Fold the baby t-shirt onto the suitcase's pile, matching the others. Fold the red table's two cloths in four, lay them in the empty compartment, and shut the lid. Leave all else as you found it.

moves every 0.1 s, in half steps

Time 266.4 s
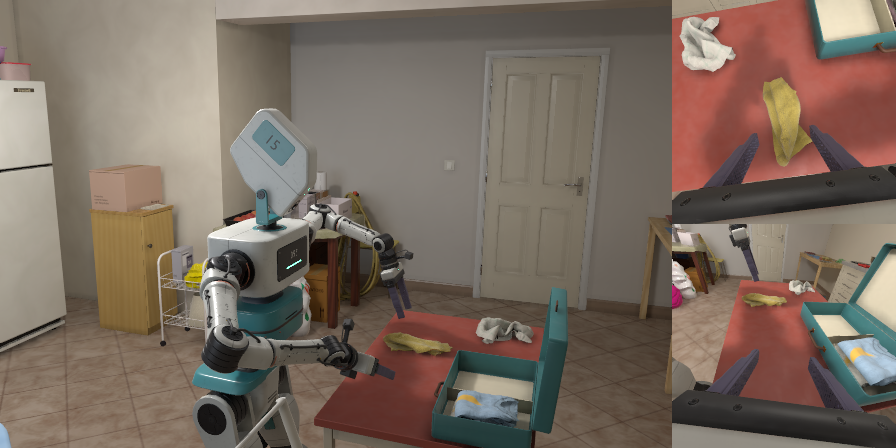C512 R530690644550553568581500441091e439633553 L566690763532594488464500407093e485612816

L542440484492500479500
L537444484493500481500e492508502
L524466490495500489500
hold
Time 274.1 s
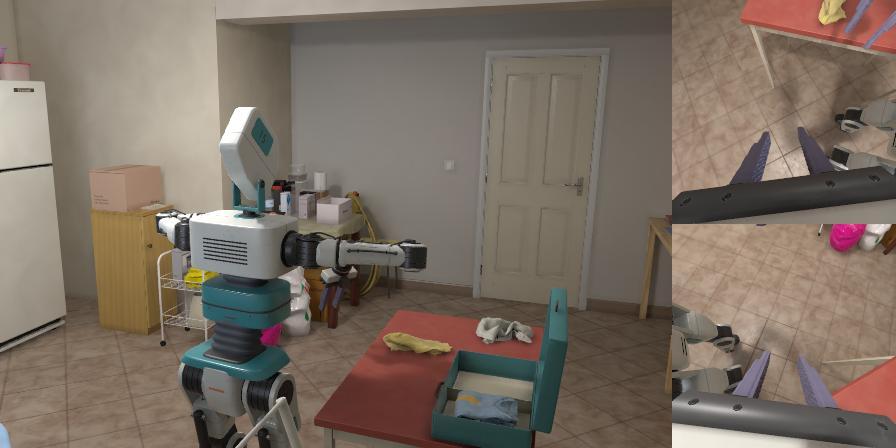C512 R494689771475591534581500559051e559619691 L438679819538593503507500400050e338619818

B567500500
B568500500
B569500500
B569500500
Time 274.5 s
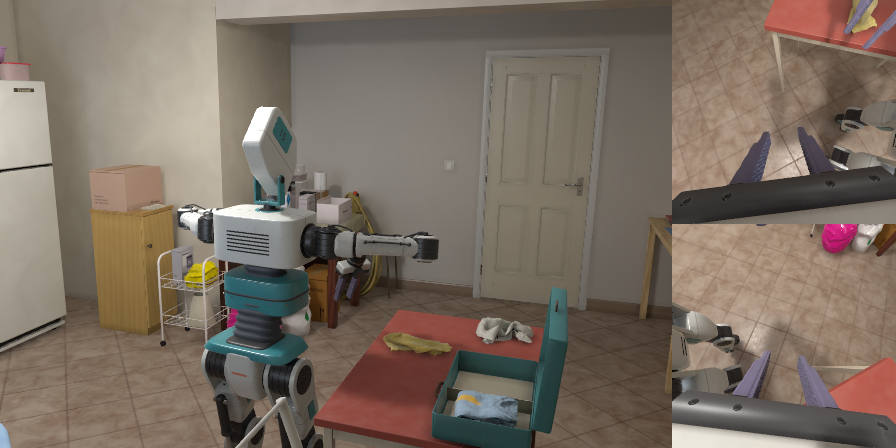C512 R509689801475591534581500559051e573619718 L454679849538593503507500400050e351619845

B568500500
B565500500
B561500500
B557500500
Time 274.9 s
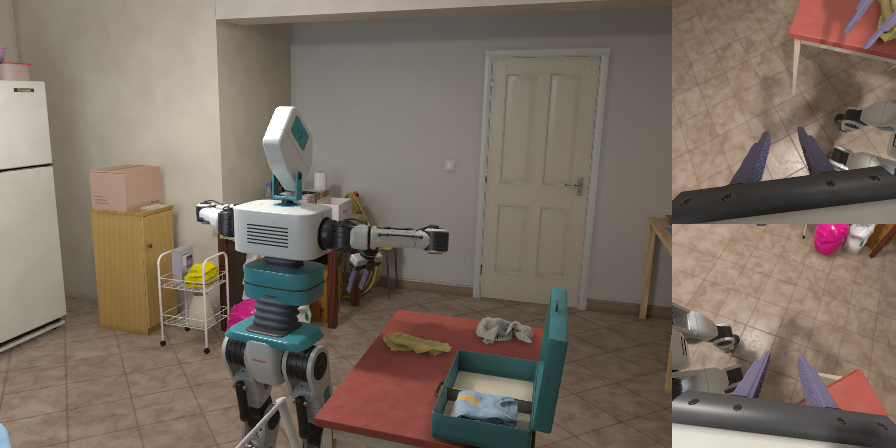C512 R522689827475591534581500559051e586619744 L467679875538593502507500400050e365619871

B552500500
B546500500
B539500500
B532500500
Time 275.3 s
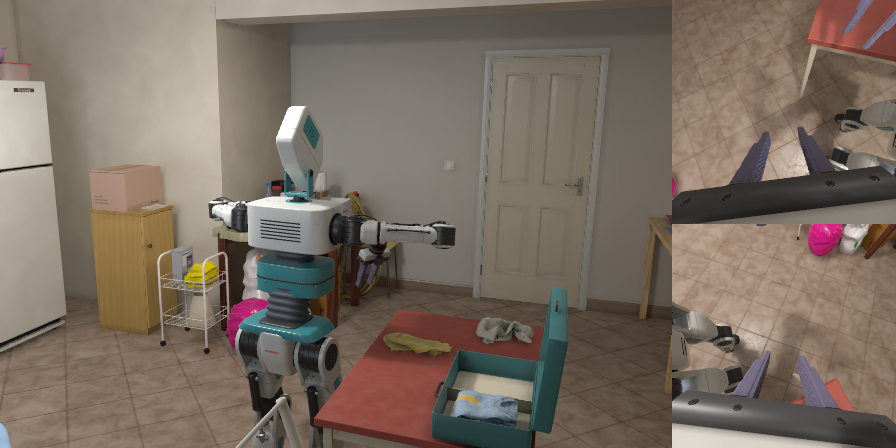C512 R531689844475591534581500559051e595619762 L476679892538593502507500400050e374619890

B524500500
B516500500
B508500500
B503500498
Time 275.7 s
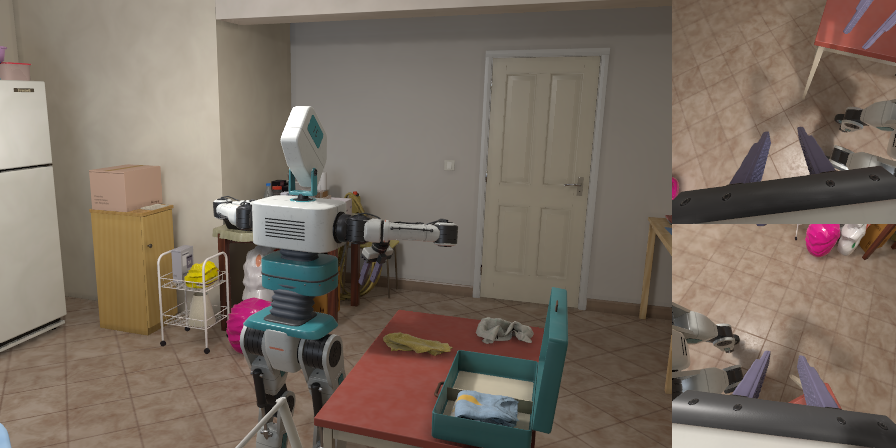C512 R534689850475591534581500559051e599619769 L479679898538593502507500400050e378619897

B501500493
B501500486
B502500479
R502500499 B503500473
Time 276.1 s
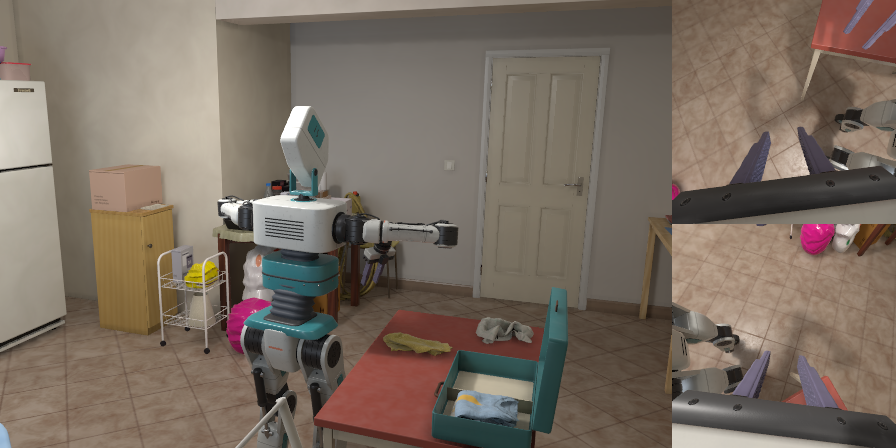C512 R537689846477591535584500555051e598619764 L484679897538593501502500400050e382619901

B504500466
L502500499 B505500460
B506500454
B506500449
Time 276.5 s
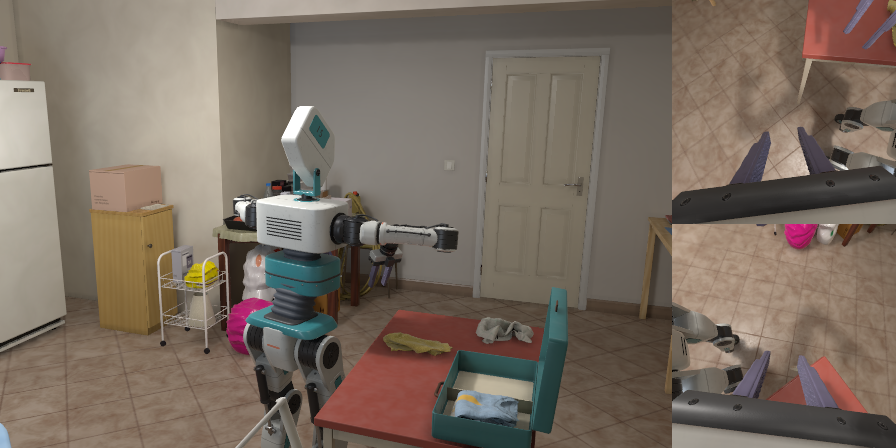C512 R544689839481591538589500545051e595619750 L497679896538593496491500400050e397619911

R499500498 B506499443
B507499438
R502500499 B508500434
B508500430
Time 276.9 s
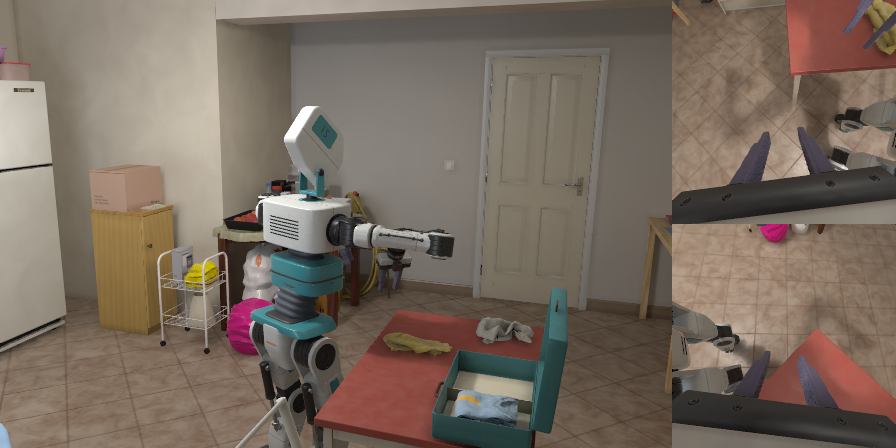C512 R555689823490591541597500525051e587619728 L521679889536593488470500405050e423619924

R500500500 L500500500 B508499427
B508499424
L502500499 B508499421
B509499419
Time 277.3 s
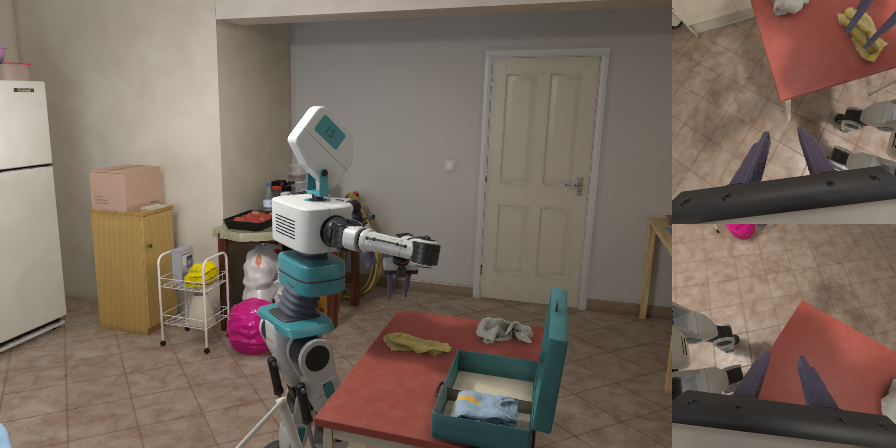C512 R562689803500591542600500501051e571619703 L545679875532593480448500415050e458619932

B509500418
B509500418
B509499418
B510499418
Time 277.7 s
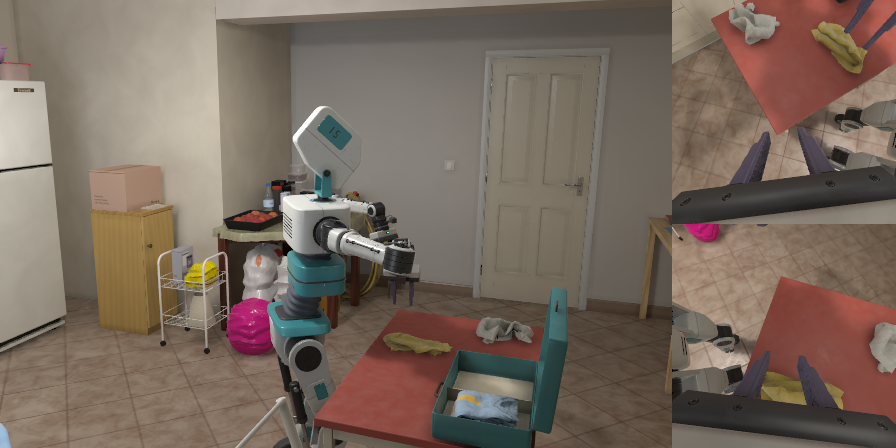C512 R564689781510591541597500476051e548619682 L566679855526593473428500431050e496619932

B509499419
B509499420
B508500422
B508500425
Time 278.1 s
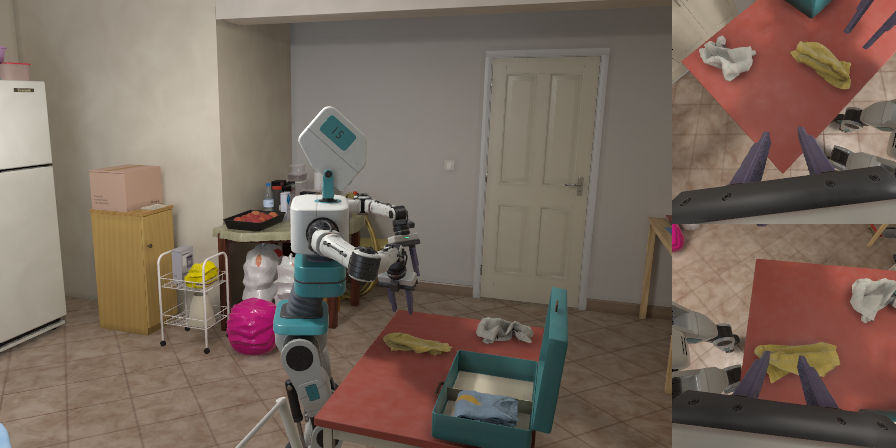C512 R562689762519591538590500455051e521619668 L579679834519593468415500448050e532619923

B508500429
B508499433
B507499437
B507500441
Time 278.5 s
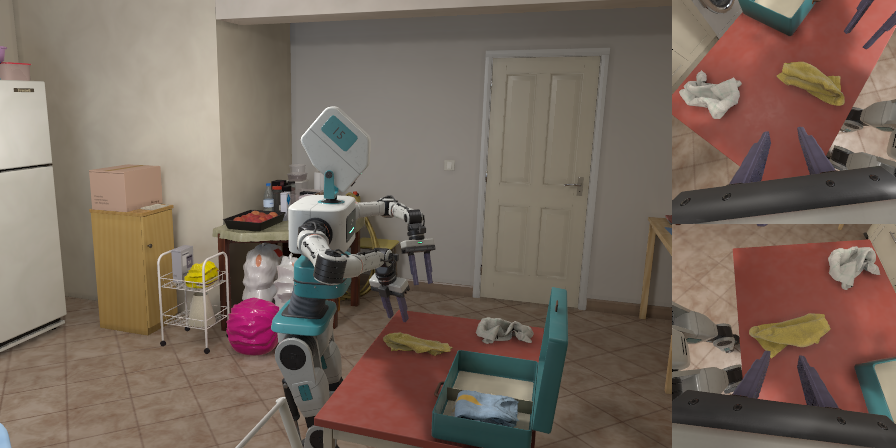C512 R555689743527591532577500436051e496619661 L588679808512593464405500469050e561619908

B506500446
B505500451
B505500457
B504500463
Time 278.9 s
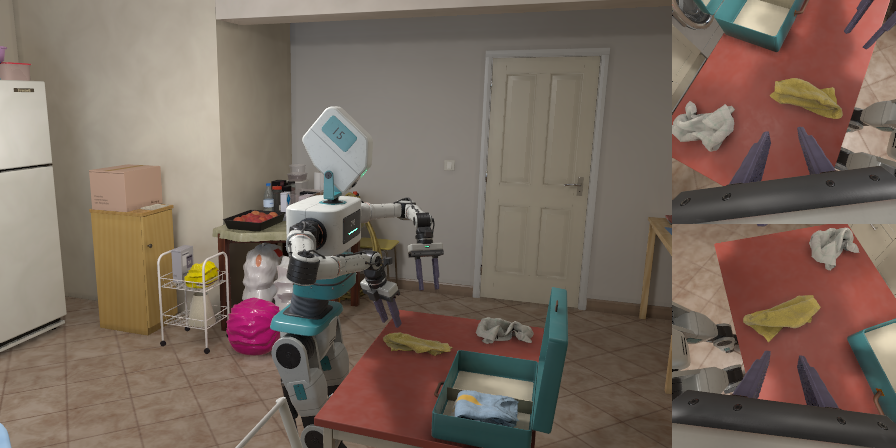C512 R548689732532591528567500425051e477619659 L591679792506593463401500483050e579619893

R501500502 L501500502 B503500470
B503500477
B502500483
R503500501 L501500502 B501500490
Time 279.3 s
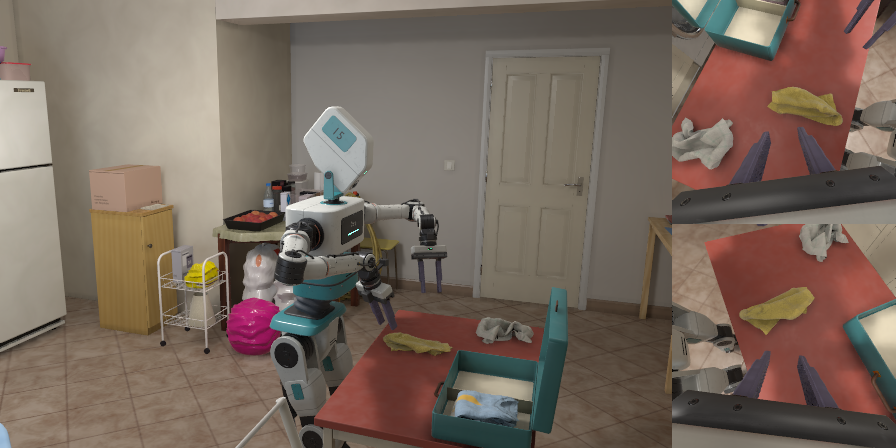C512 R545689728533591526562500421051e467619660 L591679785504593463401500489050e587619885

hold
hold
R500500500
hold
hold
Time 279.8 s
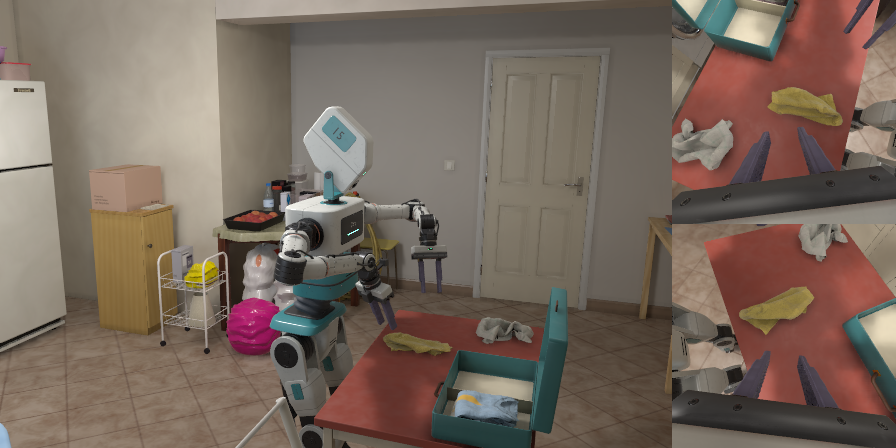C512 R545689727533591526561500421051e467619660 L591679785504593462401500490050e587619885

R507514519497508507495 L508520483506512499495
R514526538494516513490 L516540469513526499490
R517532543491520515500 L522548463518530499500
R514532543491520515485 L522544463517530497492
